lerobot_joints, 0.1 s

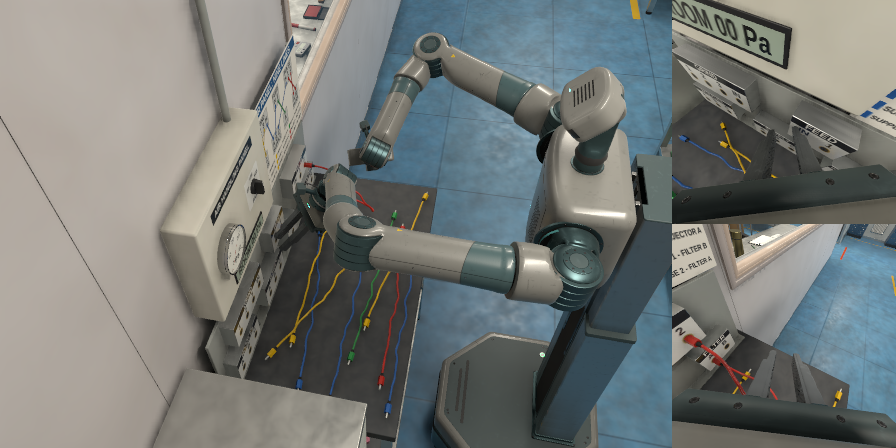R joints 96 35 -115 111 62 -106 -33, 613 -340 215, 24 -66 -71, -94 -35 0, 29. L joints 97 7 -114 85 57 -80 -53, 772 42 220, 60 29 -74, 59 -79 17, 31. Torso joints 786. Base. Camera 324 1038 1515, 18 -63 -75, -97 -23 -4
{"right_j1.pos": 96.1, "right_j2.pos": 35.1, "right_j3.pos": -115.0, "right_j4.pos": 111.3, "right_j5.pos": 62.1, "right_j6.pos": -106.2, "right_j7.pos": -33.4, "right_grip.pos": 23, "left_j1.pos": 96.7, "left_j2.pos": 7.0, "left_j3.pos": -114.1, "left_j4.pos": 84.8, "left_j5.pos": 57.2, "left_j6.pos": -80.1, "left_j7.pos": -52.6, "left_grip.pos": 24, "t1.pos": 786.4, "forward.pos": 0.0, "left.pos": 0.0, "turn_left.pos": 0.0}

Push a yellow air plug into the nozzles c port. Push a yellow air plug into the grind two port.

{"right_j1.pos": 96.3, "right_j2.pos": 25.4, "right_j3.pos": -117.1, "right_j4.pos": 101.2, "right_j5.pos": 74.3, "right_j6.pos": -107.1, "right_j7.pos": -21.8, "right_grip.pos": 23, "left_j1.pos": 97.5, "left_j2.pos": 11.6, "left_j3.pos": -115.7, "left_j4.pos": 85.4, "left_j5.pos": 60.3, "left_j6.pos": -84.8, "left_j7.pos": -51.7, "left_grip.pos": 24, "t1.pos": 786.1, "forward.pos": 0.1, "left.pos": 0.1, "turn_left.pos": 0.0}
